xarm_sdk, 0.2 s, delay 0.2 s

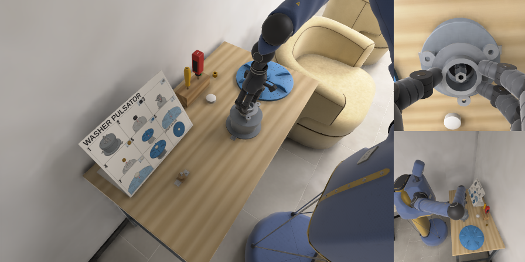R 571 -171 148, 0 0 -100, 12 99 0, 44, tips 0 -33 176, 15 33 178, -15 34 178. Base. Camera 334 503 940, 34 -45 -82, -80 -60 0
arm.set_servo_cartesian([571.1, -170.9, 147.8, 179.8, 0.0, 172.9])
arm.set_gripper_position(246)
arm.move_thumb(0.0, -32.9, 176.2)
arm.move_index(15.2, 33.4, 177.8)
arm.move_middle(-15.2, 33.9, 178.0)
base.move(0.0, 0.0, 0.0)

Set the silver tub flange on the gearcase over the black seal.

arm.set_servo_cartesian([571.3, -171.7, 143.5, 178.4, 0.5, 172.1])
arm.set_gripper_position(164)
arm.move_thumb(0.0, -21.7, 173.1)
arm.move_index(15.2, 24.5, 175.8)
arm.move_middle(-15.2, 24.4, 176.2)
base.move(0.0, 0.1, 0.0)
